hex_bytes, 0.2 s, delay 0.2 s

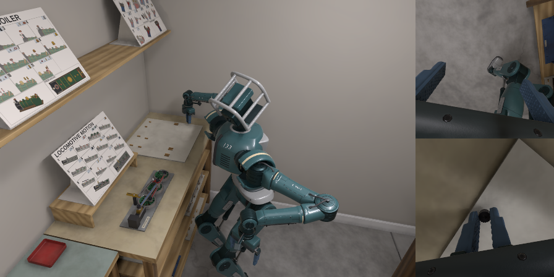R -115 1065 1901, 1 100 0, 54 0 -84, 17. L 178 1074 788, 0 100 0, -72 0 69, 110. Base. Camera 1107, 1 54 84, 100 -2 0

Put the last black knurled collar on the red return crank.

69192965E7F27F2616EF6800800800800800800000800800800
